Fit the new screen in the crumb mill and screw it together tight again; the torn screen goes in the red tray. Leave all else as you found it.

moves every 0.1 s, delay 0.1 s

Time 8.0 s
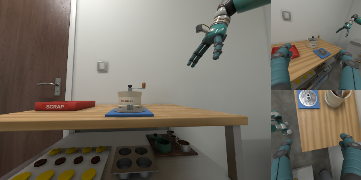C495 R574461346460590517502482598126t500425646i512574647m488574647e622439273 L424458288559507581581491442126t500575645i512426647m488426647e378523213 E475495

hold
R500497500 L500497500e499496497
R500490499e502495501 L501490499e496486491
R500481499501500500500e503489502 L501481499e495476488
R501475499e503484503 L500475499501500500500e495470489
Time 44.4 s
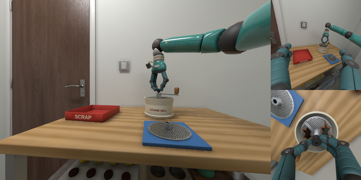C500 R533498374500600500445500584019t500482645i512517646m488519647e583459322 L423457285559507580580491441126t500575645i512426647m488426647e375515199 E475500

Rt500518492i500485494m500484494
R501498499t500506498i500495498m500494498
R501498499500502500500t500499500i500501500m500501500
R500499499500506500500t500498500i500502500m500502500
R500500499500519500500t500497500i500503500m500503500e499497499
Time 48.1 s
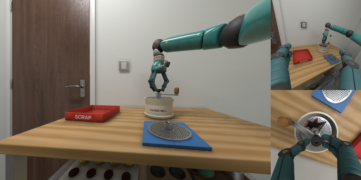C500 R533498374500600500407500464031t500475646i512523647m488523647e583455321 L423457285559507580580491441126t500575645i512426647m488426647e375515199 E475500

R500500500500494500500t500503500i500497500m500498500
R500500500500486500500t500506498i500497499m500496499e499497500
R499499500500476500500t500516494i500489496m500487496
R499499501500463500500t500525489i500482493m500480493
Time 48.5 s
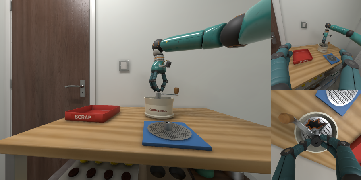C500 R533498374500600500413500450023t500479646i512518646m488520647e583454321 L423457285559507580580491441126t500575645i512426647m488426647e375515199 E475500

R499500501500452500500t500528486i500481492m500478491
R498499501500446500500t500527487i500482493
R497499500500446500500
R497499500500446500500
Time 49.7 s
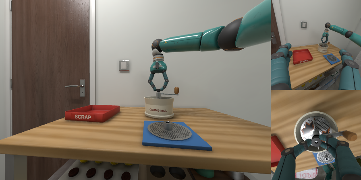C500 R533498375500600500595500469019t500481645i512516646m488518646e582457322 L423457285559507580580491441126t500575645i512426647m488426647e375515199 E475500

R498497496500445500500e502498498
R499497496500445500500
R499496496499445500500
R500496496499445500500
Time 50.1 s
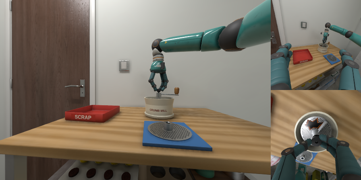C500 R532498374500600501589500546019t500481645i512517646m488518647e582457322 L423457285559507580580491441126t500575645i512426647m488426647e375515199 E475500

R500496496500446500500t500525488i500480491
R501496497500446500500
R501496497499445500500
R501496498499446500500
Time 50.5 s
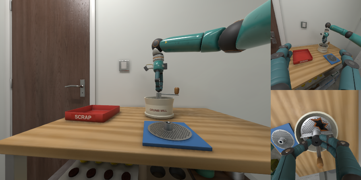C500 R532498374500600500528500596019t500482645i512517646m488519647e583458322 L423457285559507580580491441126t500575645i512426647m488426647e375515199 E475500

R501496498500447500500e501499499
R501496498500457500500e502497498
R501496498499469500500
R501496499499483500500
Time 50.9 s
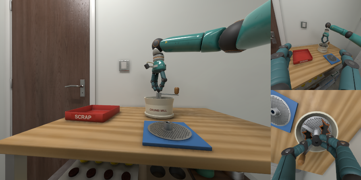C500 R533498374500600500461500592019t500482645i512517646m488519647e583458322 L423457285559507580580491441126t500575645i512426647m488426647e375515199 E475500

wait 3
R501495499
hold
R500494499
hold
hold
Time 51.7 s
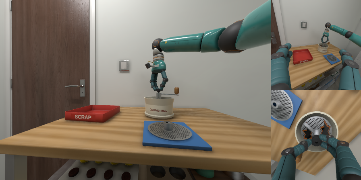C500 R533498374500600500452501588019t500481645i512517646m488519647e582458322 L423457285559507580580491441126t500575645i512426647m488426647e375515199 E475500

R501495498t500513495i500490496m500488496
R501496498501501501500t500501500i500499500m500499500
R500496499500502500500t500498500i500501500m500501500
R500497499500506500500t500497500i500502500m500502500
R500500499500519500500t500496499i500503499m500503499
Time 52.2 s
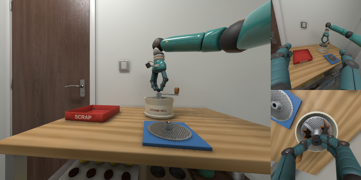C500 R533497374500600500453500588023t500480646i512519647m488521648e583458322 L423457285559507580580491441126t500575645i512426647m488426647e375515199 E475500

R500502499500533500500t500495500i500506500m500504499
R500502500500540500500i500506500
R500502500500541500500
R500501500500540500500i500501500
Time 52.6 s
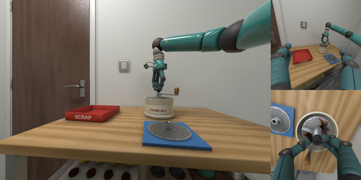C500 R533497374500600500493500600032t500475645i512524647m488525647e583458322 L423457285559507580580491441126t500575645i512426647m488426647e375515199 E475500

R499501500500539500500m500499500
R499501500500535500500m500499500
R499501500500529500500
R500501500500517500500e500497499
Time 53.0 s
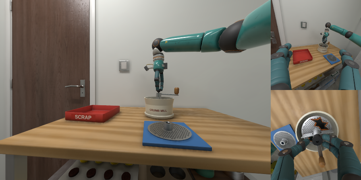C500 R532497374500600500548500588034t500474645i512525647m488525647e583458322 L423457285559507580580491441126t500575645i512426647m488426647e375515199 E475500

R500501500500508500500
hold
hold
hold
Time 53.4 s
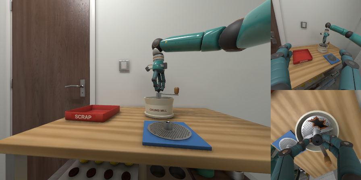C500 R532498374500600500562500578034t500474645i512525647m488525647e583457322 L423456285559507580580491441126t500575645i512426647m488426647e375515199 E475500

R500500501t500508500i500491500m500491500
Rt500503499i500497499m500497499
Rt500512496i500491497m500491497
Rt500518493i500486495m500486495
Rt500523489i500481493m500481493
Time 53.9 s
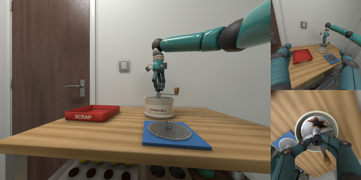C500 R532498374500600500562500579024t500480644i512521646m488521646e583457322 L423456285559507580580491441126t500575645i512426647m488426647e375515199 E475500

Rt500521490
Rt500522490i500480493m500481493
Rt500519492i500482494m500483494
Rt500514495i500486496m500487496
R499498500
R499497500t500516493i500485495m500486495
R499496500t500519492i500483494m500484494
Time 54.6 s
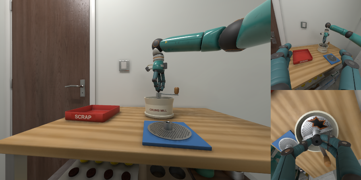C500 R532498374500600500562500579021t500482644i512520646m488519646e583457322 L423456285559507580580491441126t500575645i512426647m488426647e375515199 E475500

R499495500t500521490i500481493m500482493
Rt500523489m500481492
Rm500481493
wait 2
R499495500500492500500
R500495500500483500500
R500496500500480500500
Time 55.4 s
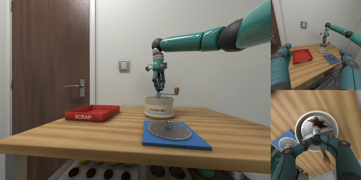C500 R532497374500600500558500581020t500482644i512520646m488519646e582457322 L423456285559507580580491441126t500575645i512426647m488426647e375515199 E475500

R500495499501479500500
R499495499500477501500
R499496500500476501500
R499496500500484500500
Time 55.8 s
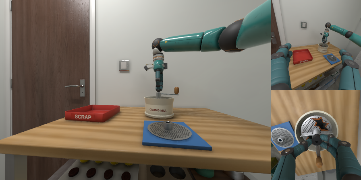C500 R533497374500600500530500595020t500482644i512520646m488519646e583458322 L423456285559507580580491441126t500575645i512426647m488426647e375515199 E475500

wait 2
R499495499
hold
R499494499
hold
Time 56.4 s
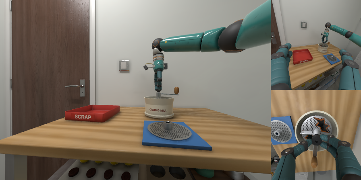C500 R533497374500600500516500599020t500482644i512520646m488519646e582458322 L423456285559507580580491441126t500575645i512426647m488426647e375515199 E475500

hold
Rt500517493i500485495m500486495
R499495500t500506498i500495498m500495498
R499496500500502500500t500499500i500501500m500501500
R499497499500506500500t500498500i500502500m500502500
R499499499500518500500t500498500i500503500m500503500
R500503500500528500500t500497500i500504500m500503500
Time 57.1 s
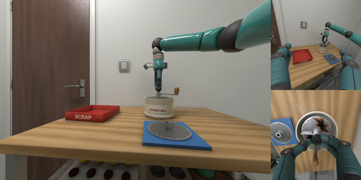C500 R532496374500600500523500597025t500480645i512522647m488522647e582458322 L423456285559507580580491441126t500575645i512426647m488426647e375515199 E475500

R500504500500530500500
R500503500500525500500i500502500
R500502500500515500500t500498500
R500502500500507499500
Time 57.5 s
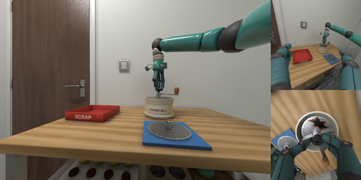C500 R532497374500600500559500581030t500477645i512525647m488524647e582458322 L423457285559507580580491441126t500575645i512426647m488426647e375515199 E475500

Rt500498501
Rm500501500
hold
Rt500499500
Rt500505500i500495500m500495500
R501499500t500506500m500494500
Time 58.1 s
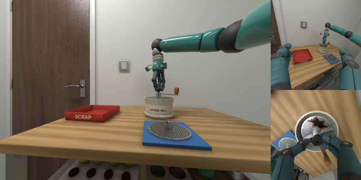C500 R532498374500600500561500579033t500474646i512525647m488525647e582458322 L423456285559507580580491441126t500575645i512426647m488426647e375515199 E475500

Rt500506500i500495500m500494500
Rt500506500i500499500m500498500
R500500499t500505498i500495498m500495498
Rt500515493i500488495m500487495
Rt500523488i500480492m500479491
